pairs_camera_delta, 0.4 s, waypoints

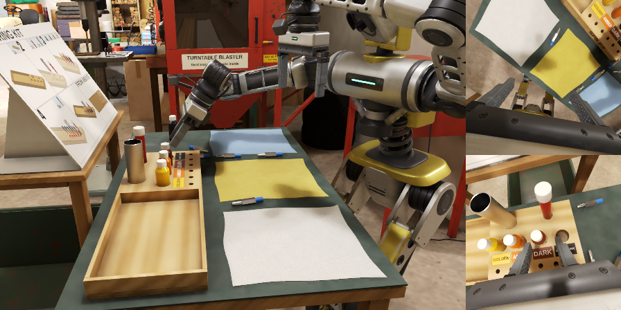R -159 -43 1028, -56 80 23, -15 -37 92, 46. L 153 -155 856, 1 93 38, -55 -31 77, 110. Base. Camera 453, -1 -93 -37

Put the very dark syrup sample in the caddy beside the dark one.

R: position x=+2 y=-66 z=+131 rotation rx=+0.2 ry=+4.1 rz=+1.3 grip=+3 | L: position x=+0 y=+0 z=+0 | base forward=+0 left=+0 turn_left=+0.0
